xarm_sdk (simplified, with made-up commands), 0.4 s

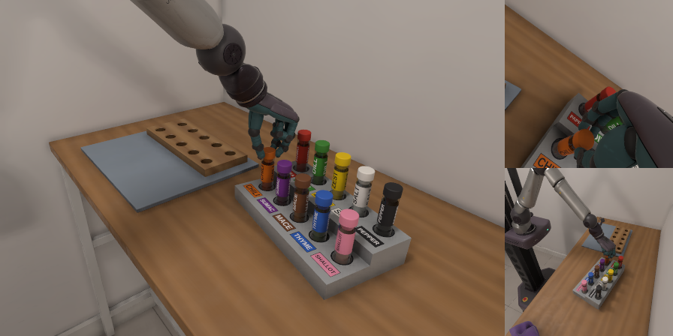R 630 38 118, 0 0 -100, 99 -11 0, 19, tips 16 28 124, 25 62 125, 5 61 125, -10 43 56, -22 42 51. Base. Camera 184 -438 435, 57 67 -48, 77 -64 2
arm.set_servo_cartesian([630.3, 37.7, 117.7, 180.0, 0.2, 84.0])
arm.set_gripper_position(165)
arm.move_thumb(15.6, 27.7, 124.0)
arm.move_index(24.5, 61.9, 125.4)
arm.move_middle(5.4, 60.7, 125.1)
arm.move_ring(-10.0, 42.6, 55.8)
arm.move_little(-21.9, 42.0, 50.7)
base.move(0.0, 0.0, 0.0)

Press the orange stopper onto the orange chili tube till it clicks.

arm.set_servo_cartesian([629.8, 38.3, 111.7, 180.0, 0.2, 84.0])
arm.set_gripper_position(33)
arm.move_thumb(18.5, 63.7, 108.0)
arm.move_index(20.5, 41.9, 117.4)
arm.move_middle(5.5, 43.7, 117.1)
arm.move_ring(-10.5, 42.0, 56.5)
arm.move_little(-21.5, 42.0, 50.5)
